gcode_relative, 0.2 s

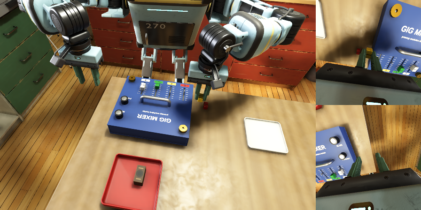R 542 -248 978, 1 -1 -100, -12 -99 1, 42. L 555 127 944, 0 -1 -100, -13 -99 1, 15. Base. Camera 1014 -5 1420, -65 -2 -76, -5 100 2

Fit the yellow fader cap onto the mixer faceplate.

T2 G91 G1 X-20.8 Y-38.1 Z8.3 A0.2 B0.0 C0.0 S0.1
